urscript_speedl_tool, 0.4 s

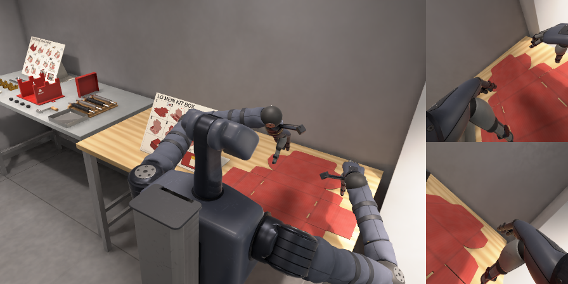R 538 782 1089, 16 87 47, 28 -50 82, 96, tips 15 -12 123, 21 106 124, 4 106 125, -13 107 122, -28 104 102. L 275 678 1101, 0 100 0, -54 0 -84, 96, tips 15 12 123, 21 -106 124, 4 -106 125, -13 -107 122, -28 -104 102. Base. Camera 1696, 1 50 87, 100 -2 0

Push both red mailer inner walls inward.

speedl(in_tool([-0.030, 0.004, 0.028, 0.00, 0.00, -0.01]), a=5) # right
rq_move(0) # right
set_thumb([0.000, 0.000, 0.000]) # right
set_index([0.000, 0.000, 0.000]) # right
set_middle([0.000, 0.000, 0.000]) # right
set_ring([0.000, 0.000, 0.000]) # right
set_little([0.000, 0.000, 0.000]) # right
speedl(in_tool([-0.028, -0.023, 0.018, 0.06, 0.00, 0.02]), a=5) # left
rq_move(0) # left
set_thumb([0.000, 0.000, 0.000]) # left
set_index([0.000, 0.000, 0.000]) # left
set_middle([0.000, 0.000, 0.000]) # left
set_ring([0.000, 0.000, 0.000]) # left
set_little([0.000, 0.000, 0.000]) # left
set_base([0.000, 0.000, 0.000])
